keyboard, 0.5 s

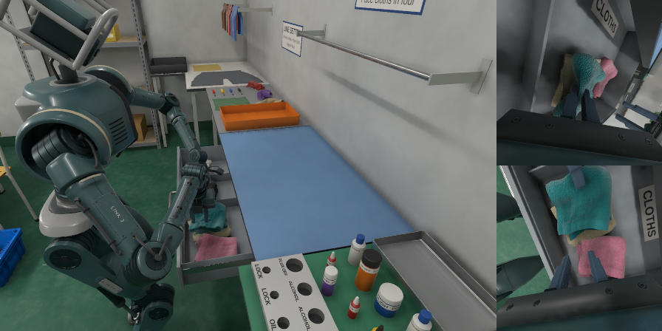R -168 669 749, -3 99 15, 99 1 14, 33. L -161 732 901, 24 68 -69, 23 -73 -64, 10. Base. Camera 1472, 0 52 86, 100 0 0

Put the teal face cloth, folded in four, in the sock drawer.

R> d2 r4 s2 i1 L> w1 x2
